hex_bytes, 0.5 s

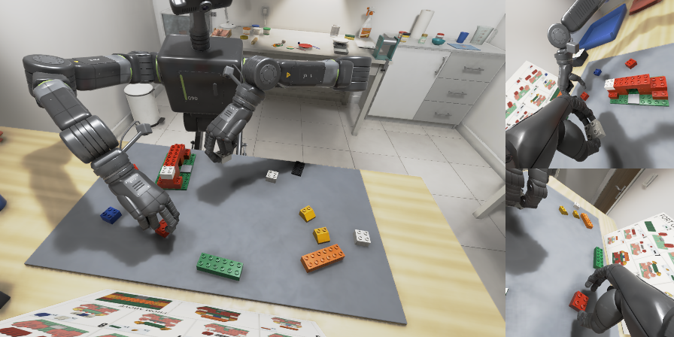R -190 468 324, 0 100 1, 87 0 -49, 44, tips 15 17 124, 23 76 126, 6 76 125, -10 40 66, -21 39 60. L -58 397 488, 0 100 -1, 75 0 66, 28, tips 15 -24 124, 24 -67 125, 6 -67 125, -10 -43 56, -22 -42 51. Base. Camera 525, 4 68 74, 100 -5 0

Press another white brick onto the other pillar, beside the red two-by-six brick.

7FF8058038017FE80C8B3800800800800800800800800800800800800800800800DA669982F7FF804D82E098057977E37F88407F180783B7EA800800800800800800800800800
